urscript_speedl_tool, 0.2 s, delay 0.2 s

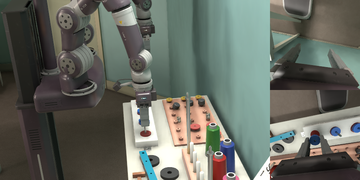R -18 708 1321, -1 100 0, -6 0 100, 36. L 6 655 1943, 0 100 0, -8 0 100, 94. Base. Camera 776, -3 41 91, 100 7 0

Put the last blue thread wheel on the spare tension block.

speedl(in_tool([-0.003, -0.001, 0.071, -0.01, 0.01, 0.00]), a=5) # right
rq_move(129) # right
speedl(in_tool([0.000, 0.000, 0.000, 0.00, 0.00, 0.00]), a=5) # left
rq_move(0) # left
set_base([0.000, 0.000, 0.00])
